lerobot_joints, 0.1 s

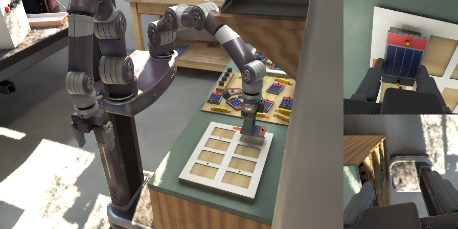R joints 80 -2 22 132 1 29 -1, 102 -423 158, 0 1 -100, -99 -17 -1, 94. L joints -30 55 10 62 0 52 29, 520 -75 77, 1 -1 -100, 0 -100 1, 55. Torso joints 725. Base. Camera 679 -1032 782, -37 75 -56, 91 40 -7
{"right_j1.pos": 80.4, "right_j2.pos": -2.4, "right_j3.pos": 22.4, "right_j4.pos": 131.8, "right_j5.pos": 0.7, "right_j6.pos": 28.8, "right_j7.pos": -0.8, "right_grip.pos": 100, "left_j1.pos": -29.7, "left_j2.pos": 54.9, "left_j3.pos": 9.9, "left_j4.pos": 62.2, "left_j5.pos": 0.1, "left_j6.pos": 52.3, "left_j7.pos": 29.5, "left_grip.pos": 58, "t1.pos": 725.4, "forward.pos": 0.0, "left.pos": 0.0, "turn_left.pos": 0.0}

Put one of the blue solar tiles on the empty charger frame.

{"right_j1.pos": 80.4, "right_j2.pos": -2.4, "right_j3.pos": 22.4, "right_j4.pos": 131.8, "right_j5.pos": 0.7, "right_j6.pos": 28.8, "right_j7.pos": -0.8, "right_grip.pos": 100, "left_j1.pos": -29.8, "left_j2.pos": 55.4, "left_j3.pos": 10.2, "left_j4.pos": 62.1, "left_j5.pos": 0.1, "left_j6.pos": 51.6, "left_j7.pos": 29.6, "left_grip.pos": 43, "t1.pos": 725.4, "forward.pos": 0.1, "left.pos": 0.2, "turn_left.pos": 0.0}
